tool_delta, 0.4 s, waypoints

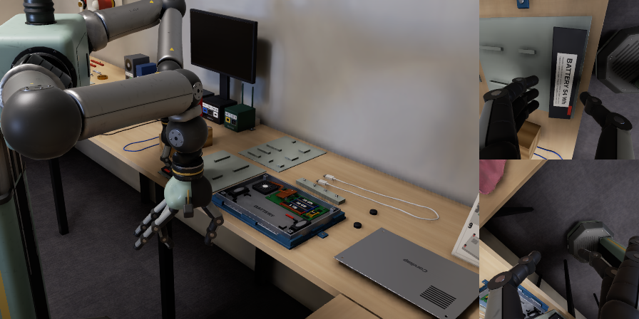R -88 573 841, 0 100 -1, -99 0 -17, 59, tips 0 -39 145, 23 102 129, 0 38 146, -23 103 129. L -165 680 1439, 19 97 17, -72 26 -64, 66, tips 0 43 145, 23 -41 146, 0 -41 147, -23 -41 146. Base. Camera 1532, 1 42 91, 100 -2 0

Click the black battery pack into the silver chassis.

R500500500500500500501t500500500i500500500m500500500r500500500 L503509543500499501499t500500500i500500500m500500500r500500500 B500500500
